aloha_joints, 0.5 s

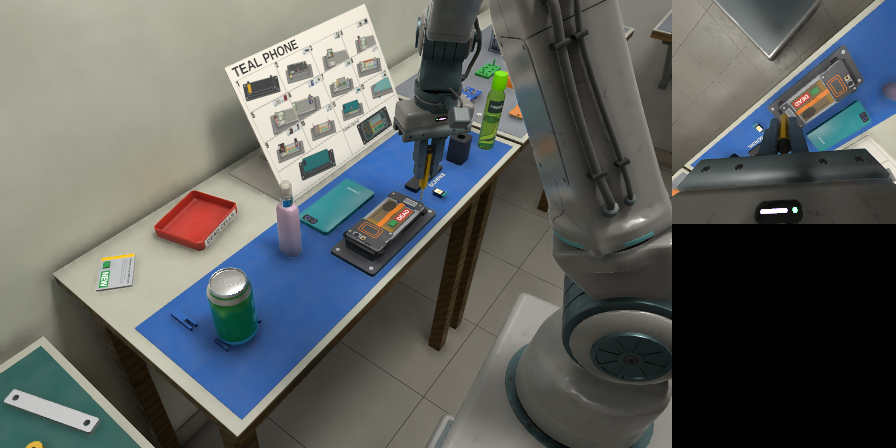R joints -14 26 -60 123 31 49 154, 381 -236 855, 0 1 -100, 65 76 1, 14. Torso joints 404. Base. Camera 120 431 1359, 41 -62 -67, -84 -55 0
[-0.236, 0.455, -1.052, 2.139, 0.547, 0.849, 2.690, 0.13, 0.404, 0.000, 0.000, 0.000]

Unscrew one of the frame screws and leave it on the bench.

[-0.132, 0.412, -0.909, 2.140, 0.461, 0.803, 2.254, 0.00, 0.404, 0.000, 0.000, 0.000]
